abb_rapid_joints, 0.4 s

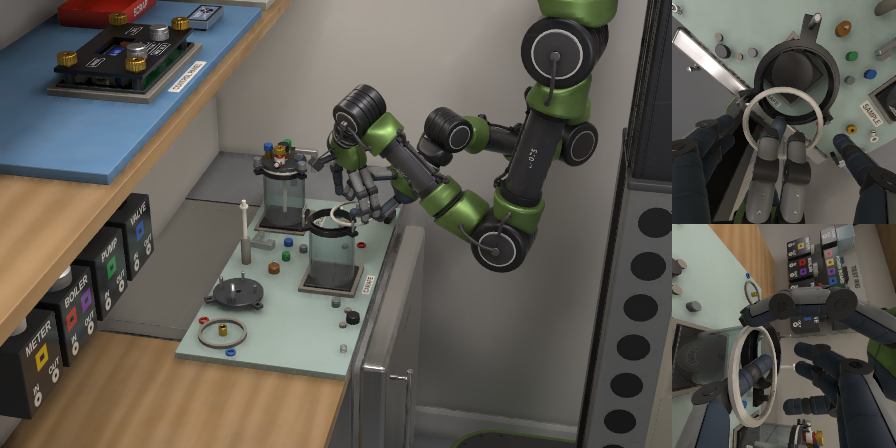R joints -44 -14 127 -3 -76 15, 445 82 192, 82 52 -24, 26 4 97, 23, tips 0 -21 146, 12 19 147, -12 19 147. L joints -12 4 126 28 -100 157, 446 77 191, -11 -7 -99, 64 -77 -2, 108, tips 0 63 145, 12 -62 146, -12 -62 147. Torso joints 699. Base. Camera 124 1795 1117, 18 -85 -49, -98 -21 0
T_ROB_R: MoveAbsJ [-43.9,-14.3,126.8,-3.3,-76.3,14.8], vmax, fine, tool0;
T_ROB_R: g_MoveTo 22.9;
T_ROB_R: Set_thumb [0.0,-20.8,145.6];
T_ROB_R: Set_index [11.5,19.5,146.5];
T_ROB_R: Set_middle [-11.5,19.0,146.8];
T_ROB_L: MoveAbsJ [-12.0,4.5,126.2,28.4,-99.8,157.4], vmax, fine, tool0;
T_ROB_L: g_MoveTo 108.0;
T_ROB_L: Set_thumb [0.0,63.3,145.3];
T_ROB_L: Set_index [11.5,-61.6,146.5];
T_ROB_L: Set_middle [-11.5,-62.0,146.6];
Set_torso [699.2];
Set_base [0.0,0.0,0.0];

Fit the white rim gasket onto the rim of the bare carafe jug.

T_ROB_R: Set_thumb [0.0,-21.4,145.5];
T_ROB_R: Set_index [11.5,19.1,146.5];
T_ROB_R: Set_middle [-11.5,19.3,147.2];
T_ROB_L: MoveAbsJ [-12.4,2.1,124.9,27.1,-96.0,155.2], vmax, fine, tool0;
T_ROB_L: g_MoveTo 107.9;
T_ROB_L: Set_index [11.5,-61.9,146.4];
T_ROB_L: Set_middle [-11.5,-62.4,146.2];
Set_base [0.0,-0.1,0.0];
